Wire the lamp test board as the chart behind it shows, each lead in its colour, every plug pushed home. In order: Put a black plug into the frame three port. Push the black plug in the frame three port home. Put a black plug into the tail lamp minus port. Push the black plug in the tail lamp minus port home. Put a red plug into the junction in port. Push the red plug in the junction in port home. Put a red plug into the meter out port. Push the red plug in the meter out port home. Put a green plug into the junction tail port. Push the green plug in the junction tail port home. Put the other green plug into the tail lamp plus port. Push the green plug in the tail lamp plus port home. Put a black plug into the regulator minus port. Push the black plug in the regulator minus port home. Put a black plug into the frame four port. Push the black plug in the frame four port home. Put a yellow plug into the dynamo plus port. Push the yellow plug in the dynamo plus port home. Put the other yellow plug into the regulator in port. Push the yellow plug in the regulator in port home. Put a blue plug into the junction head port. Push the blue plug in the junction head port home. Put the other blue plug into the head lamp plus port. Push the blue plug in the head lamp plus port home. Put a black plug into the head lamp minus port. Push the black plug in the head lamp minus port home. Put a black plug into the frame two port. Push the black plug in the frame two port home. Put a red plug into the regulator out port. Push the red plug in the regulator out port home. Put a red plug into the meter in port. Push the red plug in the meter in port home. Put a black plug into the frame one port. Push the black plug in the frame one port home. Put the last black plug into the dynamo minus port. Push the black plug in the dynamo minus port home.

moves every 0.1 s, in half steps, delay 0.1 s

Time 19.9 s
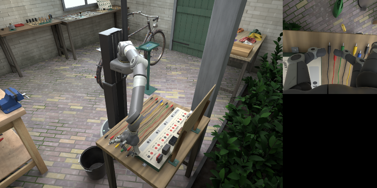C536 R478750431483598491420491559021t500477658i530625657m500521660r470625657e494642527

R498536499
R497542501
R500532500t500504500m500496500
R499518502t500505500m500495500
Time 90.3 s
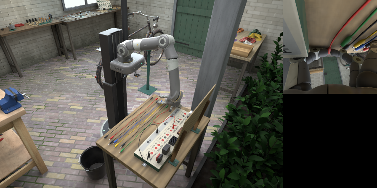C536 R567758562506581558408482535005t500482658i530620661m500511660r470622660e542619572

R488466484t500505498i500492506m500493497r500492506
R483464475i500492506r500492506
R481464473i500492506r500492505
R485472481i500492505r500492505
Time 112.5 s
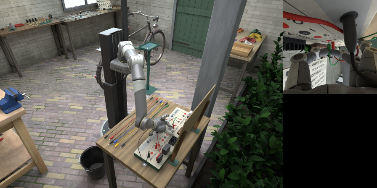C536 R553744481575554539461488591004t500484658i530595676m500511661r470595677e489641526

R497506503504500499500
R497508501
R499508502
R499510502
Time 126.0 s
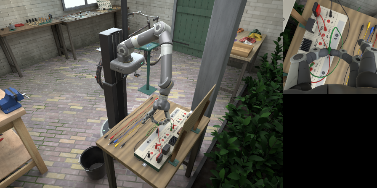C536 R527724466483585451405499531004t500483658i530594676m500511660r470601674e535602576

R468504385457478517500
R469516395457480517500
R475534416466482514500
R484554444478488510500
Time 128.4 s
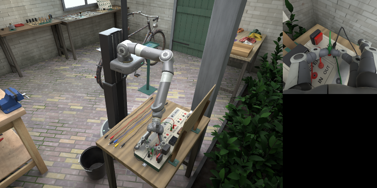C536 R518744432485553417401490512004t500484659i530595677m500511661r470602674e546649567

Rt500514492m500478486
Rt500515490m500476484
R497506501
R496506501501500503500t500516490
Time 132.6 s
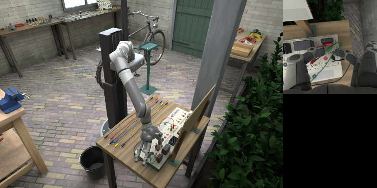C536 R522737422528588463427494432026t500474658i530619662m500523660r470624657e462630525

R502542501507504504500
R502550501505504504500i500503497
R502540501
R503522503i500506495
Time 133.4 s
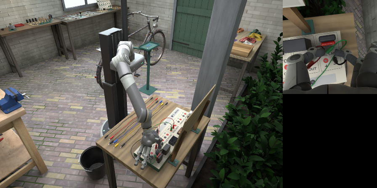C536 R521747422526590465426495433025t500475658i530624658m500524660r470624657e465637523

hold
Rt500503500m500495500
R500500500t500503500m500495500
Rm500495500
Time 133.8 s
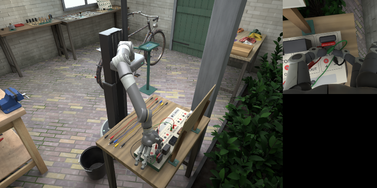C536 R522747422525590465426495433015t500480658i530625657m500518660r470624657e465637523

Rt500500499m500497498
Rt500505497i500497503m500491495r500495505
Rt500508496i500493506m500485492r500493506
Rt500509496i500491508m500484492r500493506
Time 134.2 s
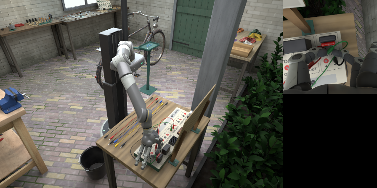C536 R522747422525590465425495434010t500482656i530622660m500515659r470621660e465637523

R500498500i500492506r500492506
R499488504t500507497i500492506m500487493r500492506
R496476505t500508497i500493505m500487493r500492506
R495460509m500487493r500492505
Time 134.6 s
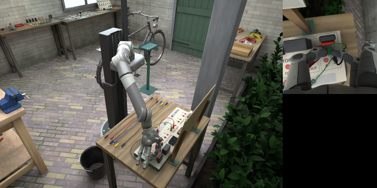C536 R521746422525590465425495434006t500483657i530610669m500512659r470613666e465636523

R494452513t500509496m500487493r500492505
R495448515i500501499m500486493r500493504
R496452513t500509495r500492504e484462512
R498468508
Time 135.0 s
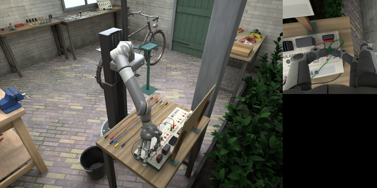C536 R520734425525590465425495434005t500483658i530604673m500512660r470603673e462624526

R499486504m500486492r500494503
Rr500494503
hold
hold
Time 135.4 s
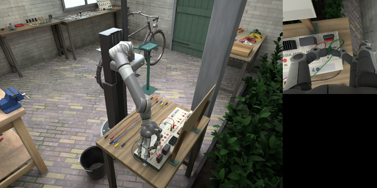C536 R520732426525590465425495434005t500483658i530603673m500512660r470596676e461623527

R505486516506512500500
R510470535515526501500
R513460550518534502500
R512462561522540503500
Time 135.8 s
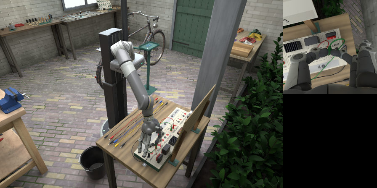C536 R522727433520593469416500446005t500483658i530603674m500512660r470595676e466615530

R504470564525544502500
R496482564525546502500
R487494565527544502500
R485500567527544502500e509480511
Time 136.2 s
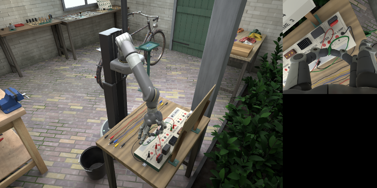C536 R521723445512597479404506474005t500483658i530603674m500512660r470595676e471607534

R480504567527544502500
R478506567525544502500
R478510567525546502500
R479514565527546502500
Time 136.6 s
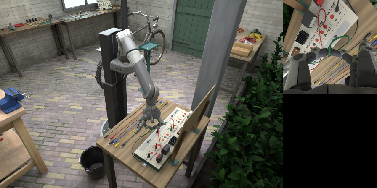C536 R517724460506600495401507509005t500483658i530603674m500512660r470595676e473602536

R478522562527544502500
R475530559525544502500
R471540558525542500500e482514490
R468548555525542500500e476522484
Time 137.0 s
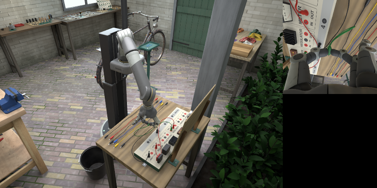C536 R511731475507599513412500547005t500483658i530603674m500512660r470595676e471602536

R467556550525542502500e478528482
R471558543523540501500
R478558535516530501500
R482556522510520501500
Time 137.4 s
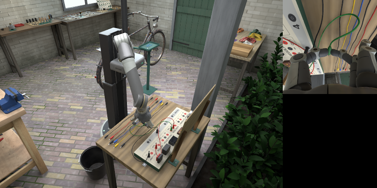C536 R505743485512596527429490570005t500483658i530603674m500512660r470595677e467609532

R490554511506510500500
R496550505
R499532502
R499514502
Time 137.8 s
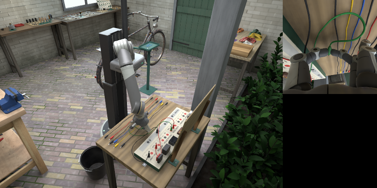C536 R503753487514595529432488572005t500483658i530603674m500512660r470595677e467616529

hold
R500500500
hold
hold
R499508502
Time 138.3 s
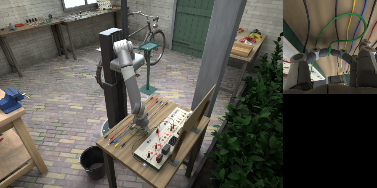C536 R503754487513595529432488572005t500483658i530603674m500512660r470595677e467616529

R501518503
R502522501e496518492
R500520500t500510495m500485492
R498512499t500506496i500510494m500491494r500508496
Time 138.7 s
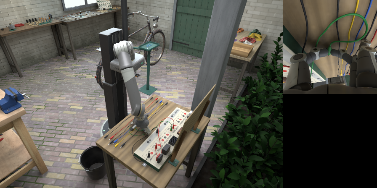C536 R504758487513595529432488572005t500483658i530603673m500512660r470595677e467618528

Rt500499499i500519486m500501498r500517491
Rt500494500i500520484m500508500r500528482
Rt500493501i500514488m500510501
Rt500493501i500509492r500514489
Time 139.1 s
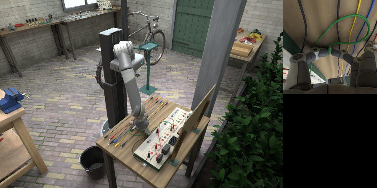C536 R503759487513595529432488572014t500480658i530618662m500517659r470619662e467620528

Rt500497500i500508493m500504501
R502500501i500505496
Ri500504496
Ri500501499
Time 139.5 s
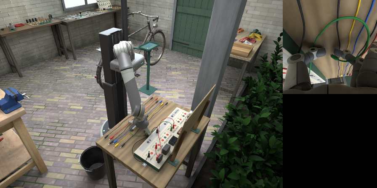C536 R504759487513595529432488572021t500477657i530624658m500521660r470624657e467619528

hold
R500498500
R500494500
R500480500
R500468500
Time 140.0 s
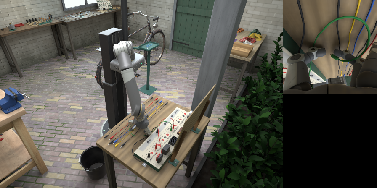C536 R504758487514595529432488572021t500477658i530625657m500521660r470624657e467618528

R498472499506502494500
R498484499515504486500
R497492497521504481500
R495492496521504480500
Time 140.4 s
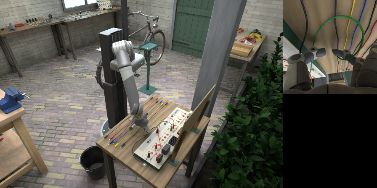C536 R503752487520592535433487573021t500477658i530625657m500521660r470624657e462620527

R496490499519502481500
R498492499516502484500
R498496499509502490500
hold
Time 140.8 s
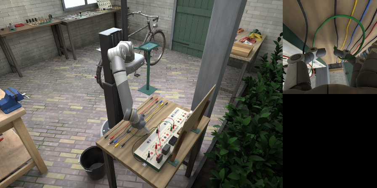C536 R503750487532583546432486572021t500477658i530625657m500521660r470624657e457628525

R502500501503500499500
hold
hold
hold
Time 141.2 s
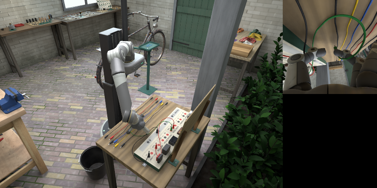C536 R503750487533582547432486572021t500477658i530625657m500521660r470624657e457629525

hold
R513498517499500502500e497488503
R527496532499498502500
R533496536497496503500
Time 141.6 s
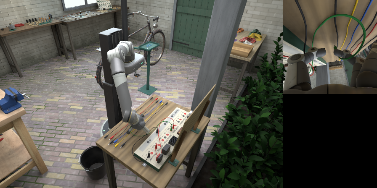C536 R505750489532582547432486572021t500477658i530625657m500521660r470624657e457626526

R533498536499496504500
R533498536499496502500
R533498536499496502500
R533498534499496504500
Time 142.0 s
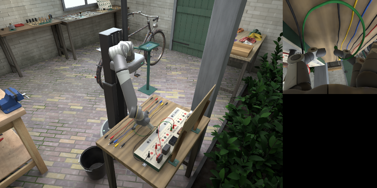C536 R512750497529583547430485570021t500477658i530625657m500521660r470624657e462621527

R534500530499496504500
R532502529499496502500e516492503
R531502527499496502500e514494502
R532502525499496502500t500500501
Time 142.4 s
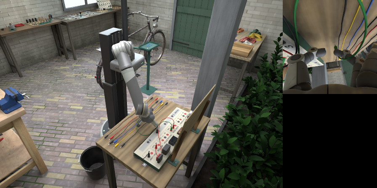C536 R519750504526584547429484568021t500477658i530625657m500521660r470624657e466619528

R532502525499496504500
R531502523499496504500
R527502521
R517502514500498500500
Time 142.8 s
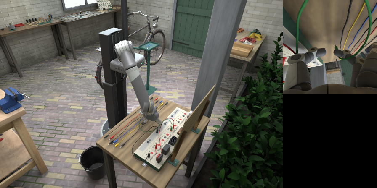C536 R526751509523585547427483566021t500477658i530625657m500521660r470624657e471617529

R509502505
hold
R500500500
hold
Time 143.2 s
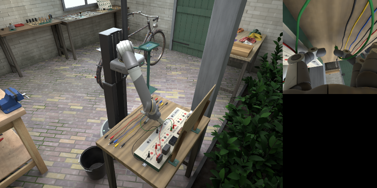C536 R528751511522585547427483566021t500477658i530625657m500521660r470624657e472617529

hold
R513500517500494500500
R526500531499488502500
R532500538499484502500e526498504
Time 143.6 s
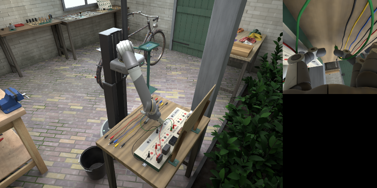C536 R529751512522585547426483565021t500477658i530625657m500521660r470624657e473617529

R532500538500484500500
R530500537500486500500
R531498535500486500500
R530498537502484501500
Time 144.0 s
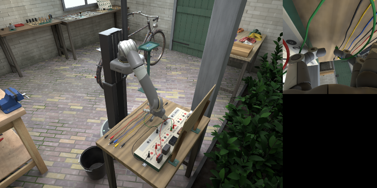C536 R536751521515586549418483555021t500477658i530625657m500521660r470624657e481616531

R527500534502486501500
R510504516500492500500
R494506498500496500500t500496500m500504500
R489504494t500485499m500512500
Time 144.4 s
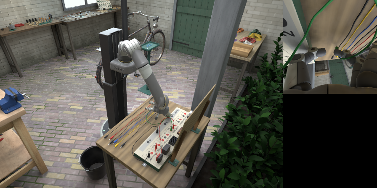C536 R540751526511585551414482548021t500477658i530625657m500521660r470624657e484616531

R494502498t500477506m500517506
Rt500476506
R504500495t500477507
Rt500478504m500503502
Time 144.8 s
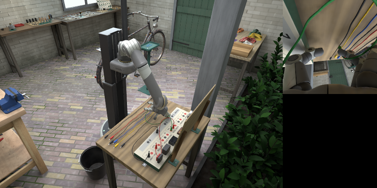C536 R538752527511585551413483547047t500467661i530625657m500537666r470624657e483616531

Rt500479503m500502501
Rt500479502
Rt500480500m500501500
Rt500481499
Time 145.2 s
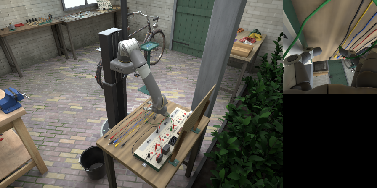C536 R537752528511585551413483547054t500462663i530625657m500539667r470624657e483616531

Rt500482498
R514496488497502503500t500476506m500509512
R511490493492504506500t500468509m500519513
R507482498487504506500t500466509m500527510e507466517
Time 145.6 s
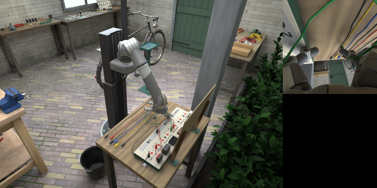C536 R538750526511587549414484548070t500452663i530625657m500545673r470624657e483612533

R512476495486504506500t500468505m500523503
R518482489486504506500t500473502m500516500
R523490487486504506500t500477500m500501499
R526488483484504503500t500475499m500494499
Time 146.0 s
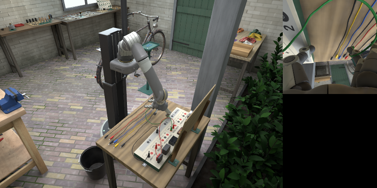C536 R538747527509591540416485552106t500440674i530625657m500570680r470624657e485606536

R527488481480506502500t500472498m500492499
R528486480479506500500t500470496
R529484476480504498500t500467495
R529486476480504498500t500464494
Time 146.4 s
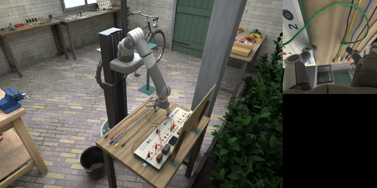C536 R541745526505596529419487557094t500446677i530625657m500564678r470624657e491599543

R521498486482504503500t500483497
R512498495487504502500t500510502e529482528
R509494497492502499500t500518503e521490519
R508498494t500515503e514498509
